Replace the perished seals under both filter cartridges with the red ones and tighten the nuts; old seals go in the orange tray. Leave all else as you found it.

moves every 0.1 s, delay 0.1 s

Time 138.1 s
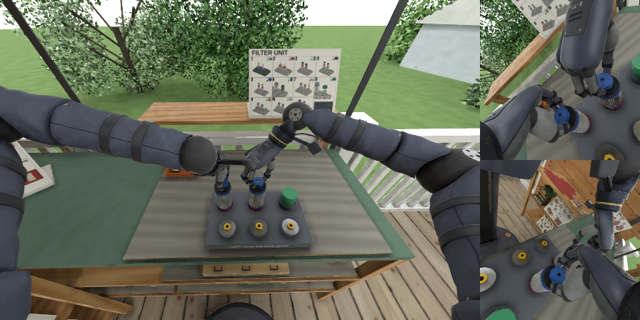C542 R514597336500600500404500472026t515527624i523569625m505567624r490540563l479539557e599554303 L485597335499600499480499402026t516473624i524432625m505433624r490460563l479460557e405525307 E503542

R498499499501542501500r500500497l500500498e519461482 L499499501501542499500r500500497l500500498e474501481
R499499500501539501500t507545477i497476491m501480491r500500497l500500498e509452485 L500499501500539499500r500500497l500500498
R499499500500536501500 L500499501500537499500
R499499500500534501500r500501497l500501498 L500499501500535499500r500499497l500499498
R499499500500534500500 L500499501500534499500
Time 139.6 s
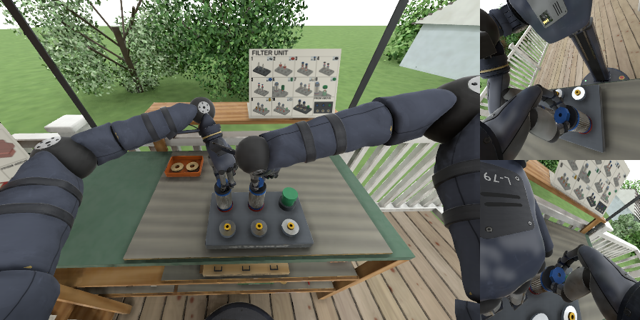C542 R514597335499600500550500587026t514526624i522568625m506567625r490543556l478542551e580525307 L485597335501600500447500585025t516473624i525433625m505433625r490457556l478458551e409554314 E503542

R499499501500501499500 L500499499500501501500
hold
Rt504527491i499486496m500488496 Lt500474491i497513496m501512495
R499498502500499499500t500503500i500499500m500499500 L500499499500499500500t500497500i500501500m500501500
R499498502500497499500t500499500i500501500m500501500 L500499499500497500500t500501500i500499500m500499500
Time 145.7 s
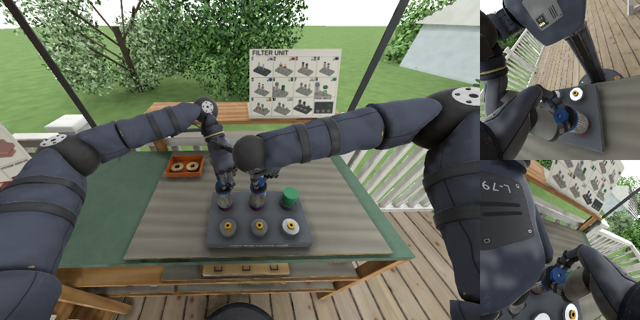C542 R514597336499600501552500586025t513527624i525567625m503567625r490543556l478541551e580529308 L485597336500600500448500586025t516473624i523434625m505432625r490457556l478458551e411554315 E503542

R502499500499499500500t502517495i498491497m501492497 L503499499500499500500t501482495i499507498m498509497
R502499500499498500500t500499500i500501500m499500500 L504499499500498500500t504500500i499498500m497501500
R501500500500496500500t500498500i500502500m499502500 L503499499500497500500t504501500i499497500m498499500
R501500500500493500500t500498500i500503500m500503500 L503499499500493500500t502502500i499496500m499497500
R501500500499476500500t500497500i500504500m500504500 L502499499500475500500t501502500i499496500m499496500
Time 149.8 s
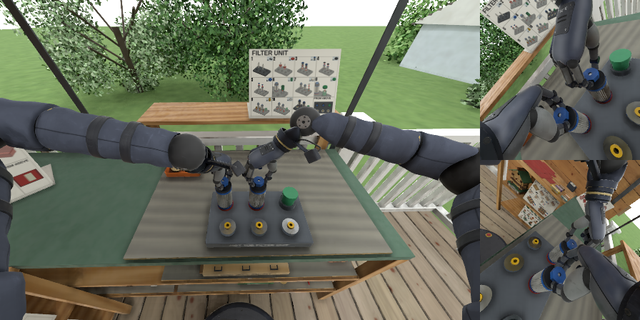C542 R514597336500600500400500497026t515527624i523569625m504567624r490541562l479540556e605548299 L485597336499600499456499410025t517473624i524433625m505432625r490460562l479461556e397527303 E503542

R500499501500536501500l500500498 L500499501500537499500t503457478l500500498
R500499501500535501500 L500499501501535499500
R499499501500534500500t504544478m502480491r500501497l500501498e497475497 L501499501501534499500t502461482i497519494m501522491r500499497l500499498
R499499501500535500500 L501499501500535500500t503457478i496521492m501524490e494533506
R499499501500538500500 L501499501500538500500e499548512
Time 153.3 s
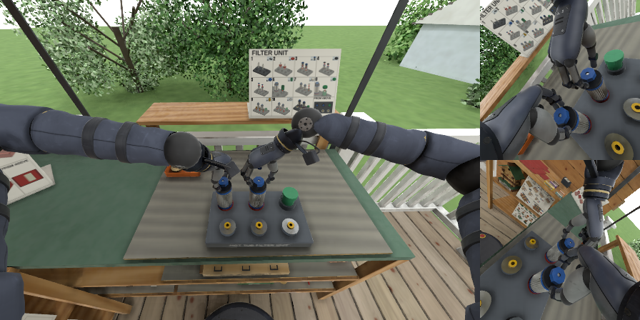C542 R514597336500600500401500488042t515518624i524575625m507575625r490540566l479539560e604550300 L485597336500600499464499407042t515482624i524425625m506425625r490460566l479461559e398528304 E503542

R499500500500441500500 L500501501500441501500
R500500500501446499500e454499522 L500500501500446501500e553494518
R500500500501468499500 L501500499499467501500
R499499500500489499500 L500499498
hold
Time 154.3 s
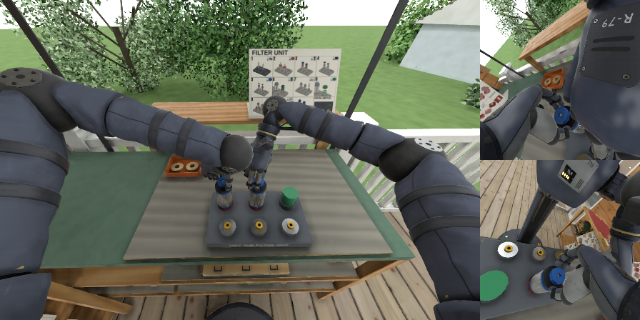C542 R514597336499600500450499413042t515518624i524575625m507575625r490540566l479539560e583553311 L485597336500600500553500415042t515482624i524425625m506425625r490460566l479461560e422524313 E503542

R500500500500503500500t500511500i500488500m500488500 L500500500500503500500t500489500i500511500m500512500
R500500500500508500500t500507501i500499500m500499500 L500500500500508500500t500491500i500504500m500502500
R501501501500528500500t501511497i499495498m499496497r500500499l500500499 L500501500499527500500t500493498i499503499m500505497r500500499
R501501501500548500500t503529489i497486494m499487493r500500497l500500497e541497481 L501501499499547500500t502474491i498512496m499513494r500500497l500500498e455505485
R501500500500556500500t507542479i497476491m499478490 L500501499500556499500t504459481i497521493m499522490
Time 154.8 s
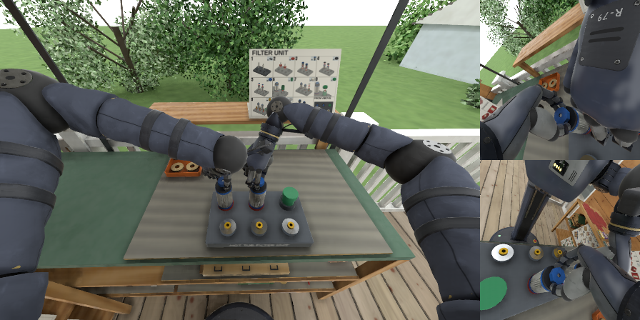C542 R514597336500600501434500425029t514525625i524569626m506569626r490540566l479539560e589553309 L486597336500600500535500406029t516476625i524431626m506431626r490460566l479461560e417524312 E503542

R500499500500557501500i497475490r500500497e541488474 L500500499500557499500t505456478i497522492m499523489r500500497l501500497e448511476
R500498500500552501500t508542479i496473490m499476490r500500497l501501498e532479476 L500500500500551499500t505456478i497524491m499525489r500500497l501499497e460507477
R500498499500545501500m499477490l501501498 L500500500501544499500r500500497e472503481
R500498500500541501500t508543478r500500497l501501498 L500500500500541499500r500500497l500500498
R500499500500538501500r500500497l500500498 L500500501500538500500t503456478i499525491r500500497l500500498
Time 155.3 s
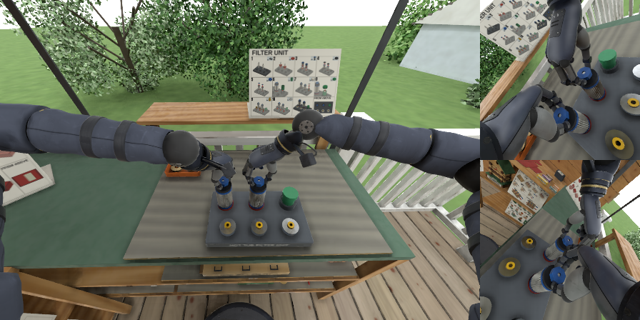C542 R514597336501600500401501513026t514527624i523568625m507567625r490540561l479540556e607545297 L486597336500600500443500418025t517473624i522432625m501433625r490460562l479460555e394528301 E503542

R500499499501535501500e502477493 L500500501500535499500
R500498499500534501500r500501497l500500498e496475497 L500500501501534499500t500456477r500499497l500499498e493519500
R499499499500536500500 L500499502501535500500i495520492l500499498e496535507
R499499500500538500500 L500499502500538500500t498458479i495518493e501547512
R499499500500540500500t509544478i497474491r500501499l500501498 L501500502500540499500t497459480r499499499l500499499e510550516
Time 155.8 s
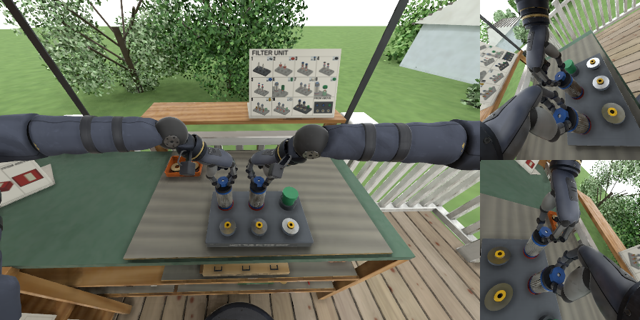C542 R514597336500600500431500572026t513526624i523568625m509567625r490541557l479540553e607533294 L486597335499600500404499472022t519473624i526436625m500435625r490459558l479460552e390537300 E503542

R499499500500545500500 L501500502500545500500e519540519
R499499500500552500500 L501500502500552500500t496460481i496518493l500499499
R499499500500556500500t510543478i497475491r499501499e450489524 L502500502500557500500t495462482i496517494m506521490r500499499
R499499501500559500500t510542479i497476491m496478490 L502500501500559500500
R499499501500546499500t510541480i497477491m496479490r499502499 L503499501500546500500t494463483m504521490r500499499
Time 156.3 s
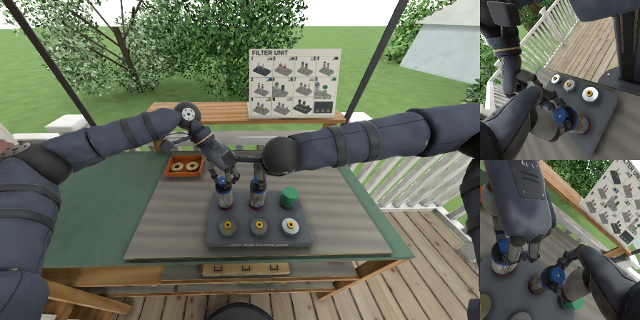C542 R515597336499600500512500599026t513526624i523567626m509567625r490542556l478541551e591528304 L485597336500600500418500557023t519473624i524435625m501434625r490458557l478458551e401554311 E503542

R499498501500523499500t509541481i497478492m497480491 L503499501499523500500i496516494m500520491
Rt509540481m500482492r500501500 L504499500
Rt508541480i498476491m501481491 Lt499463485i497514495m501521491e504495502
Rt508542480 Lt500463484m501522490
Lt500462483
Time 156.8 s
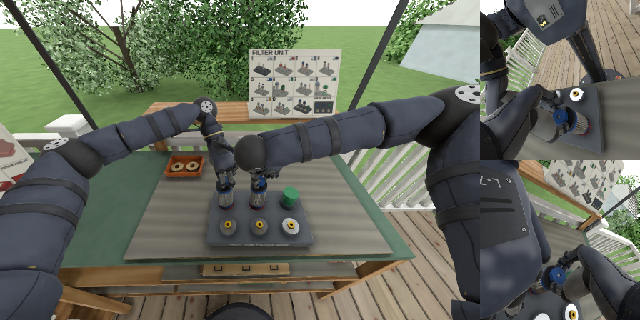C542 R515597336499600501552500585026t515526624i522568626m505566625r490543556l478541551e580528308 L485597336501600500447501585025t513474624i524437625m505432626r490457556l478458551e411555315 E503542

Lt500462484m500521491
Rt504523492i499487496m499490496 Lt499480494i498507498m500511496
R498499500500498500500t499500500i500499500m500499500 L504499499500499500500t500501500i499500500m499500500
R498499500500496500500t500498500i500501500m500501500 L504499499500497500500t500502500i500498500m500499500
R499499500499494500500t500497500i500502500m501502500e502496498 L503500499500495501500t500502500i500497500m500497500
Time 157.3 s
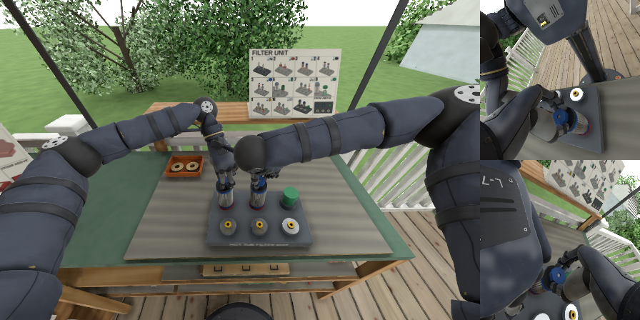C542 R515597336499600501552500586028t515525624i523569626m505567625r490543556l478541551e580528308 L485597336501600500447501585026t513476624i525437625m505432626r490457556l478458551e411555315 E503542

R499499500499481500500t501497500i500503500m500503500 L502500499500482501500t499501500i500497500m500496500
R499499500500460499500t501492500i500507500m500507500r500499502l500499501 L500500499500461501500t499505499i500492500m500492500r500501502l500501501
R500500499500447499500t500494500m500508499r500500504l501498505e548507480 L499500499500447501500i499491500m501495499r500503503l501503503e458496477
R501500498500443500500t500497500i501503499m500505499r500499504l500499504 L500499499500443500500t501503500r500502506l500501504
R501499499501447500500i501499499m500501500r500497504l500499503e542508476 L500499499500447499500t501500501r500501504l500501503e466481477
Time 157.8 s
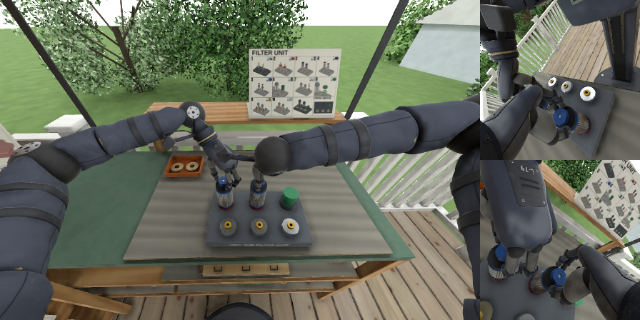C542 R514597336500600499502501600043t515518624i523576626m506575625r490543558l478540552e592529303 L486597336499600500412499547041t514482624i525428625m505425626r490459557l478459552e400554309 E503542

R501500500501454501500r500497504l500499504e529501480 L501499500500455499500r500500503l501500506e478466480
R501500501500459501500r500499504l501499504 L500500500500460500500r500500502e488458485
R501500501500462500500r500500504l501500504 L499500499500462500500r500500502
R501500501500464500500r500500502 L499499499500464500500r500500502e499475493
R500500501500465501500r500500502e507522501 L500500500500465500500r500500502e506477498
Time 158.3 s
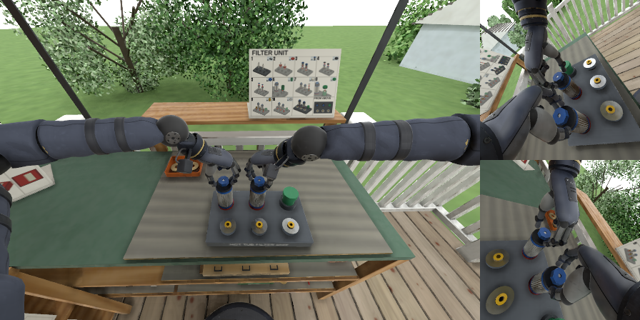C542 R514597336500600500426500567043t515518624i524575625m506576625r490540564l479539559e607531294 L486597336500600500406500465043t515482625i524425625m506425625r490460563l479461559e389539300 E503542

R500500501500465501500e505539506 L501500500500465500500r500500502
R501501501500462500500e499543510 L501500500500462500500r500500502
R501500501500458500500 L501500501500458500500
R500500500500454500500 L500500501500454500500
R499500500501448499500 L499500500500448500500e542487522
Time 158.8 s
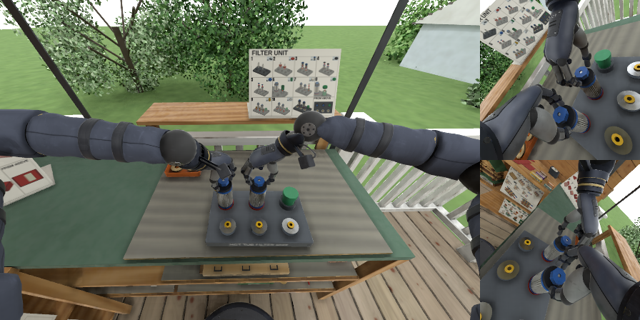C542 R514597336500600500400500503043t515518624i524575625m506576625r490540566l479539560e606548298 L485597336500600499451500413043t515482625i524425625m506424625r490460566l479460559e395530302 E503542

R499501500501443499500 L500500500500443501500
R500501500500441500500e452504526 L501500501500441501500e558490523
R500500500500448500500 L501500500500448501500
R500499500500470499500 L500499499500470501500
R499500500 L499500498499490501500
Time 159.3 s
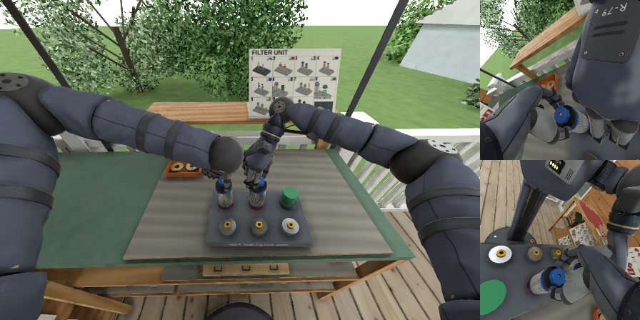C542 R514597336498600500444499417043t515518624i524575625m506576625r490540566l479539560e586553310 L485597336501600501546500411043t515482625i524425625m506424625r490460566l479460559e419525313 E503542

hold
hold
L501500500
Rt500501500m500498500 Lt500497499m500501500
Rt500510500i500491500m500490500 Lt500489499i500509500m500509500
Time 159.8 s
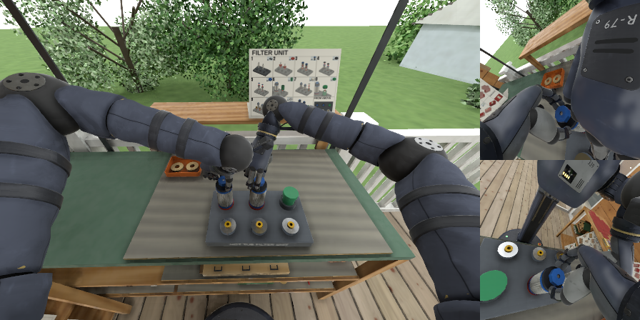C542 R514597336499600500450500413043t515518624i524575625m506576625r490540566l479539560e583553311 L486597336500600500554500416043t515482625i524425625m506424625r490460566l479460559e422526314 E503542

R501500500500501500500t500512500i500489500m500488500 L500500501500502500500t500487500i500511501m500511501
R501500501500503500500t500511500i500489500m500489500 L500500501500503500500i500511500m500511500
R501501500500505500500t500502500i500499500m500499500 L501501500500505500500t501496499i499501499m500501499
R501501500500521500500t502520494i498491497m500491495r500500498l500500498 L501501499500521500500t503477491i498509496m500508495r500500498l500500498
R501501501500543500500t505537485i497483494m500483491r500500497e537498483 L501501499499543500500t505461481i497517493m499516491r500500497e462502487
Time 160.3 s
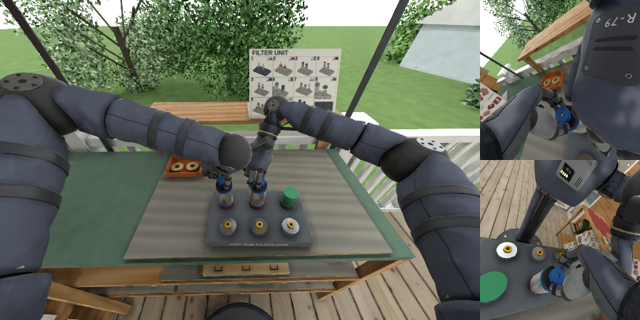C542 R514597336500600500447500415029t514523625i524568626m506567626r490540566l479539560e585553310 L486597336500600500550500414029t514475625i525431626m506432626r490460566l479460559e421526314 E503542

R501501500500556500500t507546477i497477491m499477488l501500497 L501500500500556500500t505459479i497522493m499519491l500500497
R500500499500559500500t507544478i497476491r500500497e545489473 L501499500500559499500t506457479i497525492m499522491r500500497e446510475
R500499499500554501500t507545477i497475491m499476489r500500497l501501497e537480474 L501499500500554499500t506458479r500500497l501500498
R500499499500547502500 L502499499501547499500l501499498e470505480
R500499499500543501500r500500497l500500498 L502500499500542499500t507458478r500500497l501499498
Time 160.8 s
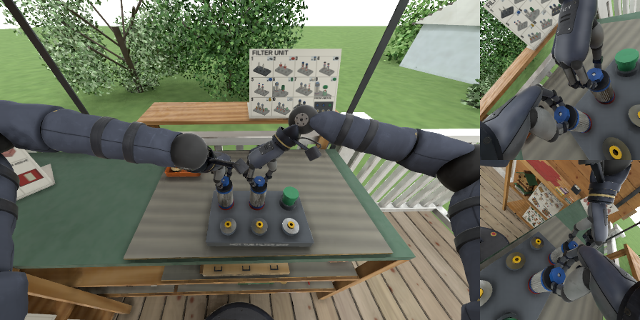C542 R515597337501600500400501492025t514526624i524568625m504566625r490540562l479539556e605548299 L485597336499600499460499408025t514472624i524430625m504432625r490460562l479460556e397529304 E503542

R500499499501539501500l500500498e507474489 L502500498500539499500
R500499499501536501500t508544478m500478490r500501497l500500498 L502499498500537499500t508457478r500499497l500500498
R499499499500535501500t508543479i496477491m500479490l500501498e495475497 L502499498500535500500
R499499499500536500500t508541481i496478492r500501498l500501498 L503499498500536500500r500499498l500500498e498530507
R499500499500538500500m501480491r500501498 L502500498499538500500e501547512
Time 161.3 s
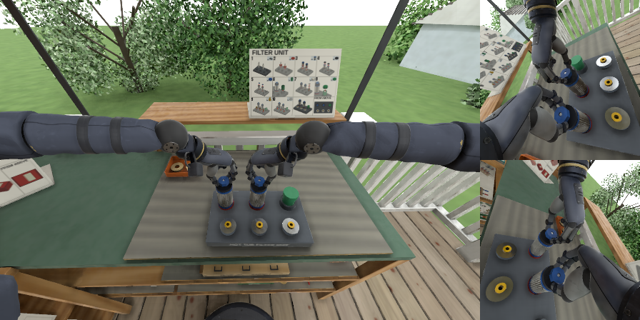C542 R515597336500600500420500560025t514526624i525567625m504566625r490541558l479540553e608535293 L485597336499600501410500457025t513472624i524431625m504433625r490459558l479459553e390533299 E503542

R499500499501539500500t507540481l500501499 L502500497499540499500e507550514
R499499499500543500500t507540482i496479493m500481492r500501499 L502500497499543500500t507456477r499499499l500499499e518540518
R498500499500550500500 L501500497499550500500
R498500500500556500500e451489525 L501500497499556500500
R499500500500558499500t508539483r499501499 L501500496499559501500r500498499
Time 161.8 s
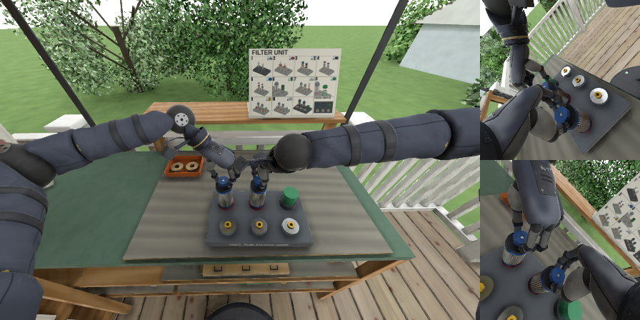C542 R515597336499600499487501599026t514526624i523567625m505566625r490542556l478542551e596528300 L485597337500600501406500533025t513473624i524431625m504433625r490458557l478459551e396554307 E503542

R499499500500550499500 L501499496498551501500e543498522
R499499500500528499500 L501499496498529501500e526494512
hold
hold
Rt505539483m501483492
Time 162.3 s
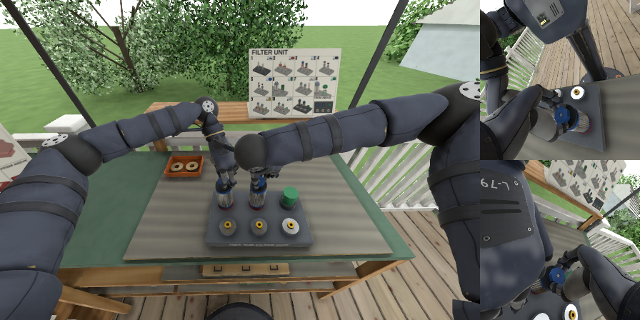C542 R515597336499600500552501586026t515525624i523567625m505565625r490543556l478542551e579527307 L486597337501600501448500585025t513473624i524432625m504433625r490457556l478458551e411554315 E503542

Rt503525492i499487496m501489496 Lt505471489i498514496m501512495
R498499501501499499500t500504499i500498499m500498499 L500499496499500500500t501495499i500502499m500502499
R498499501501497500500t500499500i500501500m499501500 L500499496499498500500t500501500i500499500m500499500
R498499500500495500500t500498500i500503500m499502500 L500499497499495501500t500502500i500497500m499497500
R499500500500485500500t501498500i500504500m500503500 L500500498499486501500t500502499i500496500m500496500
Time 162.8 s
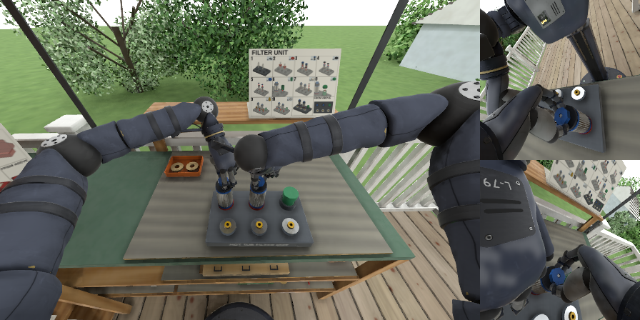C542 R514597336499600501550500587030t515523625i523569625m505567625r490543556l478542551e579527307 L486597336501600501445500584030t512477624i524431625m504432625r490457556l478458551e411554315 E503542

R499500500500465499500t501494500i500506500m500506500r500499501l500499501e531498488 L500500498500465501500t501506499i500493500m500494500r500501501l500501501
R500500499500449499500t501493499i500507500m501509499r501497503l500500503 L499500498500449500500t502507500m501494500r500501502l500501504
R500499499500443500500t500496500i500503500m501507500r500498506l500499504e550510477 L499499498500443500500t503505500i499497500m501496500r500502506l500501503e458491474
R501499499500445500500t500499500m501503500r500499504l501497504 L500499499499445500500t502501500m502498500r500501504l501501506e466482476
R502499500501452500500t499501500i501499500m501500500r500500503l501498505e532503479 L501499499500453499500t501498500r500502507e476468479
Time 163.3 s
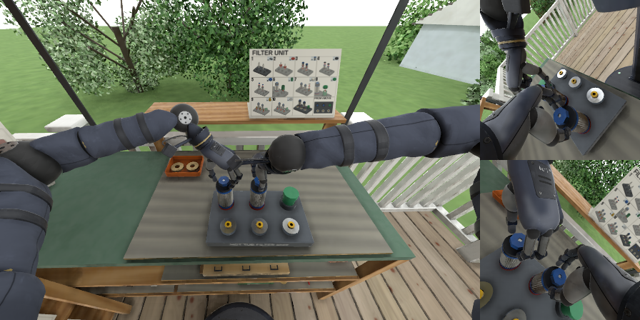C542 R514597337500600499475501597045t516516624i523576625m505576625r490540560l478541554e596529301 L486597336499600500402499522044t514484624i524424625m505425625r490459560l478460554e397552308 E503542

R501500501501458501500r500501504 L501500499500459499500r500501505l501501504e486458483
R500499501500462501500t500501500 L499499500500462499500r500501503l500500502
R501500500500464501500t500501500r500501503l500500502 L499499500500464499500r500500502l500500501e499473492
R500500501500465501500r500500502 L500500500500465500500l500500501e505473496
R500500501500465500500e504533506 L501500499500465500500
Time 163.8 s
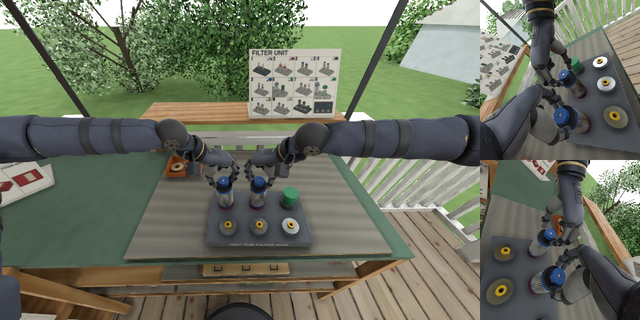C542 R515597336500600500415500553043t515518624i524575625m506576625r490541565l478539559e607532294 L486597336500600500413500450042t515482624i523424625m506425625r490460565l479461559e390535300 E503542

R500500501500463500500r500499501e499544511 L501500500500462500500
R501501501500460500500 L501500501500459500500
R501501501500457500500 L500500501500457500500
R500500500500451500500 L500500500500452500500e538487520
R499500500501444500500 L500500500500445500500
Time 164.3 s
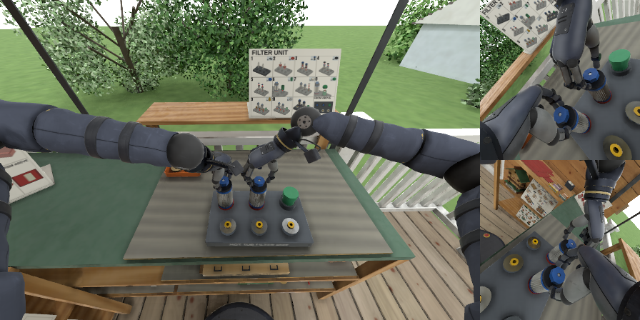C542 R515597337500600500402500482043t515518624i524575625m506576625r490540566l478539560e605548299 L486597336501600500470500404042t515482624i523424625m506425625r490460566l479461560e398528304 E503542

R499500500501441500500e454507526 L501500501500441501500e557490524
R500501500500443499500 L501500501499443501500
R500500500500463499500 L500500499499463501500
R499500500500486499500 L499500498499486501500
L500499498500497501500
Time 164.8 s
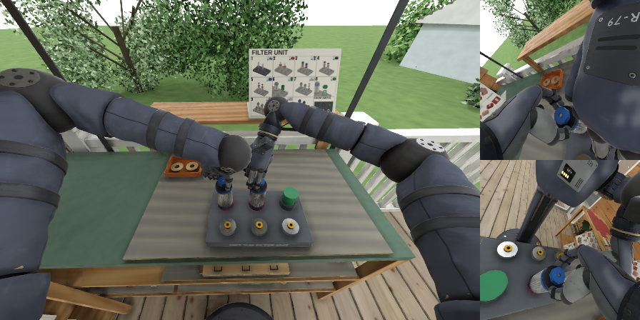C542 R514597336499600499450499413043t515518624i524575625m506576625r490540566l478539560e584553310 L486597336501600500553500415042t515482624i523424625m506425625r490460566l479461560e422524313 E503542

hold
hold
Rt500503500i500496500m500497500 L500501501499501500500t500498500i500503500m500503500
R500501500500502500500t500511500i500488500m500489500 L500501500499502500500t500489500i500511500m500511500
R500500499500504500500t500511500i500488500m500488500 L500500500500503500500m500511500
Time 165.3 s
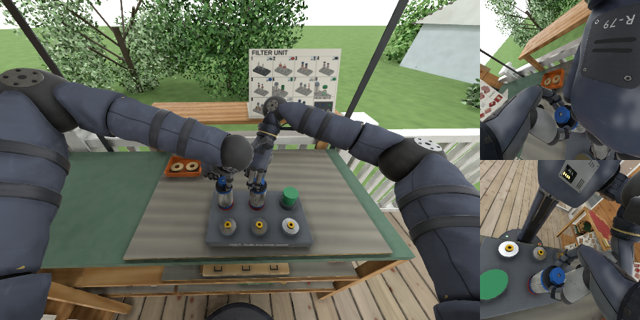C542 R514597336499600500450499413039t515519624i524573625m506574625r490540566l478539560e583553311 L486597336500600500553500415040t515481624i523426625m506426625r490460566l479461560e423524314 E503542

R501500499500508500500t500510500i500494500m500490500 L500500500500508500500t500490500i500510500m500507500
R501500500501527500500t500501499i499497499m500500499e524496490 L501500499500528500500t501495499i499503499m500503499r500500499l500500499e476499492
R501501500501548500500t503519494i498489496m500493496r500500498l501500499 L501501499500548500500t502476492i498511496m499511495r500500497l500500498e457501484
R501500500500558500500t505536485i497480493m499484492r500500497l501500497 L501501498500557500500t505460482i497520493m499519491l501500497
R501499500499558501500t507546477i496474490m499478489e542488474 L501500498500558499500t505458479i498523492m499521490r500500497e447512476
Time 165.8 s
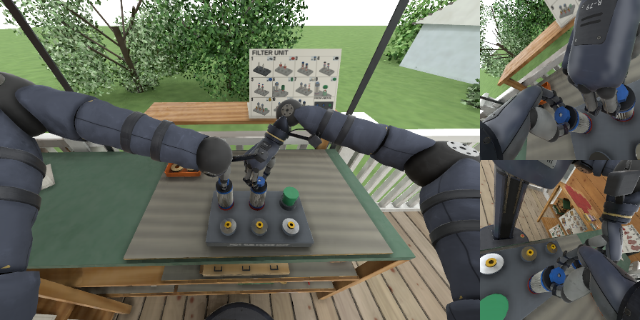C542 R514597336500600501414501449028t513525624i524567625m506567625r490540565l479539559e594552306 L486597336500600500505500400027t515473624i523430625m506432625r490460564l478461558e413524310 E503542

R500499500500552501500t508545478m499478490r500500497l501500497e532477476 L501500499500551499500t506457479i497527491m500524489r500500497l501499497e458506477
R500499499501545501500t508545478i496474490r500500497l501501497 L501499499500544499500r500500497
R500499499500540501500e513475485 L502500499500540500500r500500497l500500498e480503487
R500499500500537501500r500500497l500500498 L502500498500537499500t506457478r500500497l500500498
R500499499500535501500t509545477l500500498 L501500498500535499500
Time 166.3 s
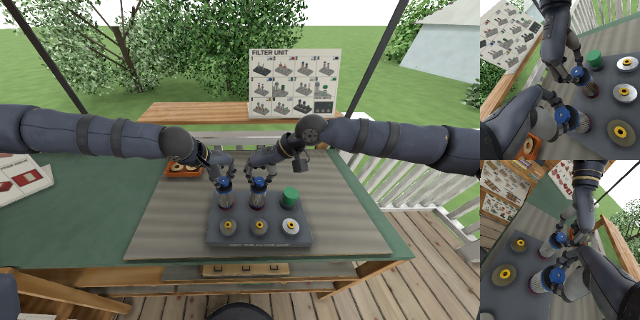C542 R515597336500600500406500534025t513526624i526566625m506566624r490540561l479540555e608541295 L485597336499600500427500432026t514473624i523432625m508432625r490460560l479460555e393528300 E503542

R500499499500534501500t509544478i494476491r500501497l500500498e496476497 L502500498499534499500t507456477i498525491r500499497l500499498e494521502
R500499499500535500500 L502500498499535500500e494536507
R499499499500538500500t510542480i495476491m499480491l500501498 L501500497499537500500e499547511
R499499500500540500500 L501499497499539500500i497523491r499499499l500499498e507548514
R500499500500544500500r499501499 L501500497499544500500t509457478e517541518
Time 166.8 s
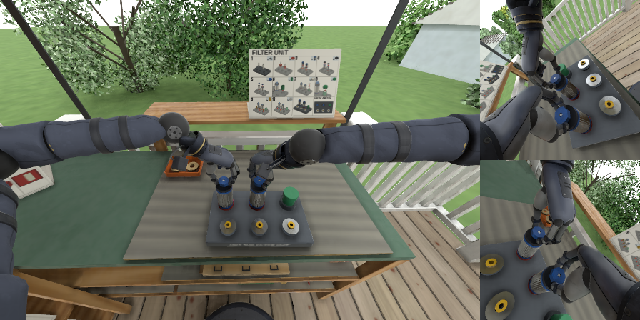C542 R515597336500600500447500585026t513526624i525567626m505566625r490541557l479540552e605530294 L486597337500600501400500491026t513473624i525433625m509433625r490459557l478459552e390542301 E503542

R499499500500551500500t509541481m500481492l500501499 L501500497499551500500
R499499500500556500500i495476491m501482492e451490524 L500500497499556500500t509458480i495521492m496522490r500498499
R499499500500559499500t508540482i495477491m501483492r500501499 L500500496499559500500
R498499500500549499500m500484493 L500499497498549500500e540501520
R498499500500526499500t506539483i497477492r500502499 L500499497498526501500t507457479m500519491
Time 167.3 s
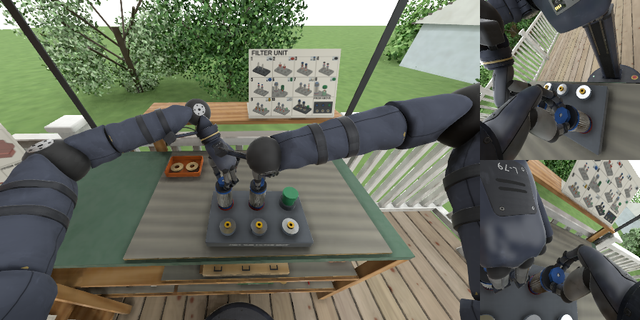C542 R515598336499600500540500592026t515525624i524567626m506565625r490542556l478541551e585526305 L486597337501600501436500577026t516474624i523432625m504435625r490457556l478458551e406555313 E503542

Rt507540482 Lt506456478i498524491m501519491
Lt505455477
hold
Rt504524493i497487496m501490496 Lt502473491i499514496m501511496
R499498501500499499500t500502500i500499500m500499500 L499499497499499500500t500497500i500501500m500501500
